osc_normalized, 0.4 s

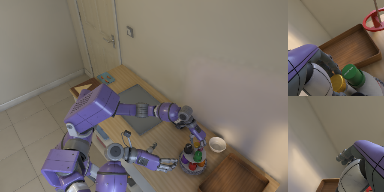R 470 -122 516, 60 63 -49, 74 -67 4, 96, tips 15 -12 123, 21 106 124, 4 106 125, -13 107 122. L 665 138 217, 1 0 -100, -86 52 0, 36, tips 15 -22 124, 24 -72 126, 6 -74 127, -11 -44 55. Base. Camera 444 -614 1324, -8 72 -69, 100 10 -2

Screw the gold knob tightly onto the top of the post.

[0.000, 0.000, 0.000, 0.000, 0.000, 0.000, -1.00, 0.000, 0.000, 0.000, 0.000, 0.000, 0.000, 0.000, 0.000, 0.000, 0.000, 0.000, 0.000, -0.119, -0.033, -0.007, 0.000, 0.000, 0.000, -0.33, 0.001, 0.094, 0.000, -0.006, -0.128, -0.004, 0.005, -0.114, -0.011, 0.006, 0.018, 0.037, 0.000, 0.000, 0.000]
